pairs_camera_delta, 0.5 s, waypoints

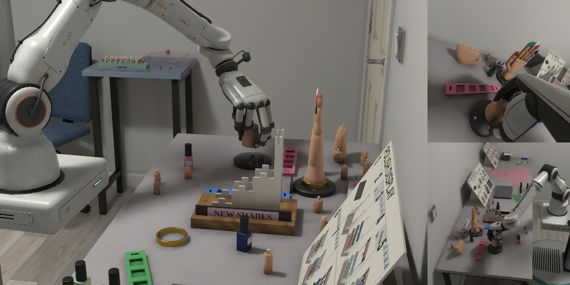R 107 -14 1691, 1 94 34, 65 25 -72, 48, tips 22 30 176, 34 100 178, 9 99 178, -15 61 79, -31 59 72. Base. Camera 627, -1 -94 -33

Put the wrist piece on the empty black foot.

position x=+3 y=+24 z=+7 rotation rx=-0.1 ry=-0.5 rz=-0.1 grip=-15 thumb thumb_x=+2 thumb_y=+16 thumb_z=-3 index index_x=-1 index_y=-9 index_z=-2 middle middle_x=+0 middle_y=-6 middle_z=-2 ring ring_x=+0 ring_y=+0 ring_z=+0 little little_x=+1 little_y=+0 little_z=+0
